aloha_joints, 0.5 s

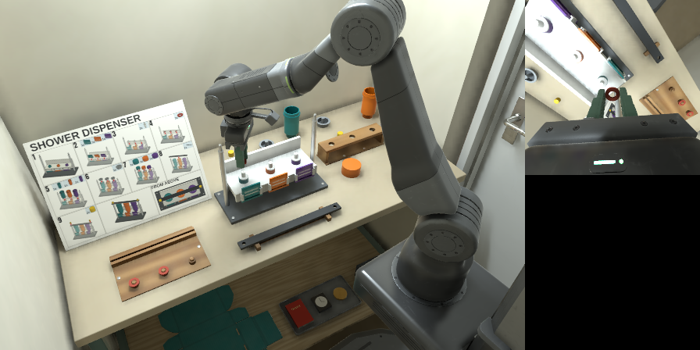R joints -31 37 80 0 63 -15, 535 209 185, 0 0 -100, -72 70 1, 25. Torso joints 511. Base. Camera -230 614 907, 63 -39 -67, -54 -84 -3
[-0.538, 0.638, 1.402, 0.007, 1.102, -0.265, 0.22, 0.511, 0.000, 0.000, 0.000]

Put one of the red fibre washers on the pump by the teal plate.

[-0.494, 0.729, 1.388, 0.005, 1.023, -0.300, 0.00, 0.511, 0.000, 0.000, 0.000]
